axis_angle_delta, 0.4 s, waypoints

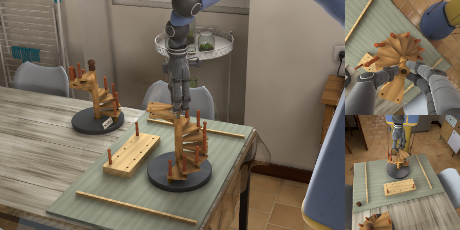R 698 -28 1035, 0 4 -100, -80 60 2, 14, tips 0 -18 176, 15 18 178, -15 19 177. Base. Camera -166 1087 1735, 55 -69 -46, -79 -61 -3

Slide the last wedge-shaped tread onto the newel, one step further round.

position: 0.0 0.0 -0.4; gripper: 0.0; thumb: 0.0 1.2 -0.5; index: 0.0 -0.9 -0.4; middle: 0.0 -0.9 -0.3
base: 0.0 0.0 0.0
